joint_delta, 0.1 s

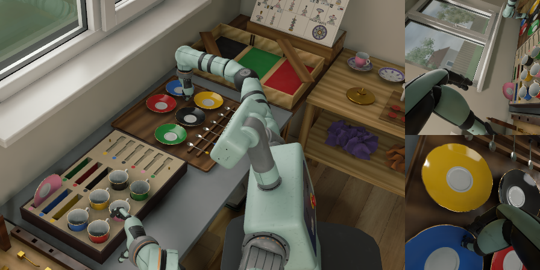R joints 67 100 -57 55 141 -105 -114, 482 -691 22, 29 -48 -83, -43 71 -56, 0, tips 13 33 104, 20 42 105, 6 43 105. L joints 29 88 48 113 142 -81 -5, 471 309 330, 58 -26 -77, -31 81 -50, 81, tips 13 10 103, 18 -89 104, 3 -90 105. Torso joints 72. Camera 241 1026 1259, 7 -77 -64, -99 -15 7

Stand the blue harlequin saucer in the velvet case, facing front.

R521509508501508461524500t503523489i496488495m498490494 Lt500500500i500500500m500500500
